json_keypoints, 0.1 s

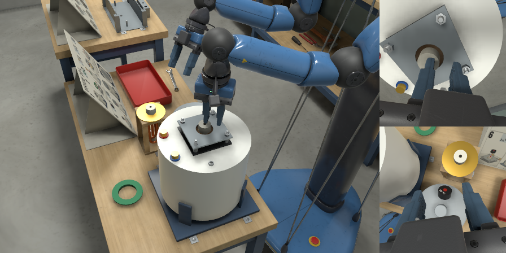R 464 -322 1013, 51 15 -85, 28 -96 0, 56. L 520 -50 1033, -1 0 -100, -68 73 1, 25. Base. Camera 955 526 1691, -38 -61 -69, -85 52 1
{"right": {"points": [402.9, -339.9, 1115.0, 453.4, -285.7, 1013.4, 474.7, -358.2, 1013.3]}, "left": {"points": [521.1, -50.2, 1153.5, 505.2, -33.5, 1033.6, 535.7, -66.4, 1033.4]}, "base": [0.0, 0.0, 0.000]}

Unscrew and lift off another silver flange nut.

{"right": {"points": [402.9, -340.1, 1114.9, 453.4, -285.9, 1013.2, 474.7, -358.4, 1013.2]}, "left": {"points": [502.9, -75.3, 1151.5, 496.2, -53.4, 1031.6, 508.9, -96.4, 1031.4]}, "base": [0.0, 0.1, 0.000]}
